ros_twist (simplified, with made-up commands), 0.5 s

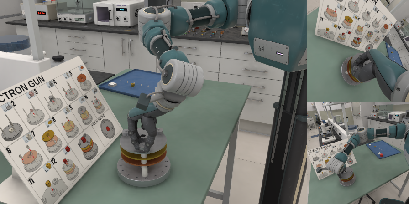R 550 53 120, 1 2 -100, 39 -92 -1, 13, tips 20 30 124, 26 56 126, 7 61 126, -10 43 56, -22 42 51. Base. Camera 804 636 523, -40 -82 -41, -90 44 -1

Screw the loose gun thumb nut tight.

twist: {linear: {x: 0.010, y: -0.002, z: 0.003}, angular: {x: 0.01, y: -0.03, z: -0.02}}
gripper: {position: 0.000}
thumb: {thumb_x: -0.005, thumb_y: 0.000, thumb_z: 0.000}
index: {index_x: 0.000, index_y: 0.000, index_z: 0.000}
middle: {middle_x: 0.000, middle_y: 0.000, middle_z: 0.000}
ring: {ring_x: 0.000, ring_y: 0.000, ring_z: 0.000}
little: {little_x: 0.000, little_y: 0.000, little_z: 0.000}
cmd_vel: {linear: {x: 0.000, y: 0.000}, angular: {z: 0.002}}
